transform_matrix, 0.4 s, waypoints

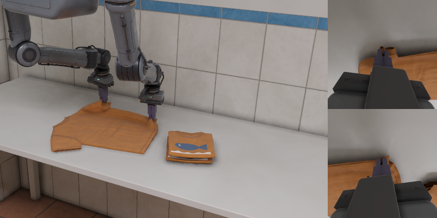R 477 -55 836, 10 4 -99, 38 -93 0, 3. L 431 196 867, 11 5 -99, 0 -100 -4, 4. Base. Camera -864 -1082 1552, 75 54 -37, 60 -80 4
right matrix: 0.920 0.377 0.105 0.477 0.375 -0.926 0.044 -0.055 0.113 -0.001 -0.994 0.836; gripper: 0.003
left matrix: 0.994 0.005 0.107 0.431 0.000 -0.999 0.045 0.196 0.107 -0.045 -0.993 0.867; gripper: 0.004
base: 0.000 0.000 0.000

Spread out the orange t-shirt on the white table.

right matrix: 0.903 0.378 0.203 0.457 0.368 -0.926 0.084 -0.062 0.220 -0.001 -0.976 0.848; gripper: 0.000
left matrix: 0.965 0.165 0.202 0.387 0.147 -0.984 0.100 0.178 0.215 -0.067 -0.974 0.893
